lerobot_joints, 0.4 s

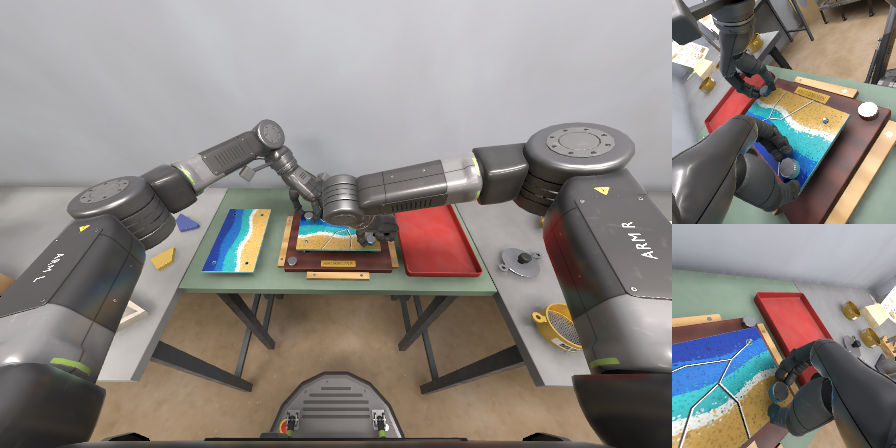R joints 99 17 -108 104 72 -103 145, 448 -91 66, 0 0 -100, 54 -84 0, 31, tips 15 24 124, 24 70 126, 6 70 126, -10 40 66, -22 39 59. L joints 84 21 -84 56 119 -83 -83, 535 79 68, 0 0 -100, 43 90 0, 31, tips 14 -24 124, 24 -70 126, 6 -70 126, -10 -40 66, -22 -39 59. Torso joints 297. Base. Head 0 46. Camera 93 1 525, 66 0 -75, 0 -100 0
{"right_j1.pos": 99.4, "right_j2.pos": 16.7, "right_j3.pos": -108.0, "right_j4.pos": 104.5, "right_j5.pos": 71.6, "right_j6.pos": -103.2, "right_j7.pos": 144.5, "right_grip.pos": 33, "right_thumb_x.pos": 14.6, "right_thumb_y.pos": 23.7, "right_thumb_z.pos": 124.2, "right_index_x.pos": 24.1, "right_index_y.pos": 70.0, "right_index_z.pos": 125.6, "right_middle_x.pos": 6.3, "right_middle_y.pos": 70.1, "right_middle_z.pos": 125.6, "right_ring_x.pos": -9.9, "right_ring_y.pos": 40.0, "right_ring_z.pos": 66.2, "right_little_x.pos": -21.5, "right_little_y.pos": 39.1, "right_little_z.pos": 59.3, "left_j1.pos": 84.2, "left_j2.pos": 21.1, "left_j3.pos": -84.0, "left_j4.pos": 56.2, "left_j5.pos": 118.7, "left_j6.pos": -83.0, "left_j7.pos": -83.2, "left_grip.pos": 33, "left_thumb_x.pos": 14.4, "left_thumb_y.pos": -23.6, "left_thumb_z.pos": 124.4, "left_index_x.pos": 23.7, "left_index_y.pos": -70.0, "left_index_z.pos": 125.6, "left_middle_x.pos": 5.9, "left_middle_y.pos": -70.1, "left_middle_z.pos": 125.6, "left_ring_x.pos": -10.1, "left_ring_y.pos": -40.4, "left_ring_z.pos": 66.3, "left_little_x.pos": -21.7, "left_little_y.pos": -39.1, "left_little_z.pos": 59.5, "t1.pos": 296.9, "forward.pos": 0.0, "left.pos": 0.0, "turn_left.pos": 0.0, "pan.pos": 0.0, "tilt.pos": 46.2}

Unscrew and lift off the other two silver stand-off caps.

{"right_j1.pos": 102.7, "right_j2.pos": 12.0, "right_j3.pos": -111.5, "right_j4.pos": 96.9, "right_j5.pos": 84.1, "right_j6.pos": -104.0, "right_j7.pos": 157.0, "right_grip.pos": 33, "right_thumb_x.pos": 14.2, "right_thumb_y.pos": 23.7, "right_thumb_z.pos": 124.2, "right_index_x.pos": 24.1, "right_index_y.pos": 70.0, "right_index_z.pos": 125.6, "right_middle_x.pos": 6.3, "right_middle_y.pos": 70.6, "right_middle_z.pos": 125.6, "right_ring_x.pos": -10.2, "right_ring_y.pos": 40.2, "right_ring_z.pos": 65.4, "right_little_x.pos": -21.4, "right_little_y.pos": 39.3, "right_little_z.pos": 59.2, "left_j1.pos": 85.7, "left_j2.pos": 13.7, "left_j3.pos": -84.7, "left_j4.pos": 44.5, "left_j5.pos": 118.9, "left_j6.pos": -95.3, "left_j7.pos": -100.2, "left_grip.pos": 33, "left_thumb_x.pos": 14.2, "left_thumb_y.pos": -23.6, "left_thumb_z.pos": 124.4, "left_index_x.pos": 23.7, "left_index_y.pos": -70.1, "left_index_z.pos": 125.6, "left_middle_x.pos": 5.9, "left_middle_y.pos": -70.7, "left_middle_z.pos": 125.6, "left_ring_x.pos": -10.2, "left_ring_y.pos": -40.8, "left_ring_z.pos": 65.7, "left_little_x.pos": -21.1, "left_little_y.pos": -39.2, "left_little_z.pos": 59.3, "t1.pos": 294.3, "forward.pos": -0.2, "left.pos": 0.0, "turn_left.pos": 0.0, "pan.pos": 0.0, "tilt.pos": 46.2}
